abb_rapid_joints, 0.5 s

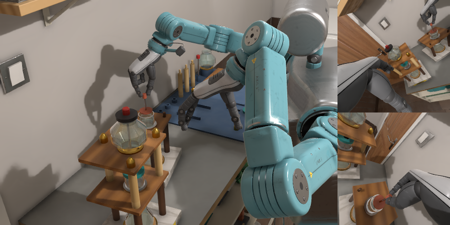R joints 104 27 -67 90 73 -83 32, 582 -75 296, 0 0 -100, 87 48 0, 3, tips 15 34 125, 16 58 126, 7 45 63. L joints 123 64 -48 130 104 -116 68, 341 269 401, 0 0 -100, -100 0 0, 96, tips 15 12 123, 21 -106 124, 4 -106 125. Torso joints 249. Base. Camera 280 1045 878, 17 -85 -50, -98 -17 -6
T_ROB_R: MoveAbsJ [103.5,27.0,-66.9,90.2,72.6,-83.4,32.1], vmax, fine, tool0;
T_ROB_R: g_MoveTo 2.8;
T_ROB_R: Set_thumb [15.3,33.8,125.0];
T_ROB_R: Set_index [15.9,57.8,126.1];
T_ROB_R: Set_middle [6.7,45.4,62.9];
T_ROB_L: MoveAbsJ [122.7,64.0,-48.5,130.4,104.5,-115.6,67.5], vmax, fine, tool0;
T_ROB_L: g_MoveTo 96.0;
T_ROB_L: Set_thumb [15.2,12.0,123.1];
T_ROB_L: Set_index [21.2,-105.7,124.2];
T_ROB_L: Set_middle [4.1,-106.2,125.3];
Set_torso [248.7];
Set_base [0.0,0.0,0.0];

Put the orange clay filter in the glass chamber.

T_ROB_R: MoveAbsJ [99.4,28.3,-68.3,93.3,69.4,-80.6,33.6], vmax, fine, tool0;
T_ROB_R: g_MoveTo 0.0;
T_ROB_R: Set_thumb [16.9,43.2,122.6];
T_ROB_R: Set_index [17.8,48.2,123.1];
T_ROB_R: Set_middle [6.7,45.4,62.7];
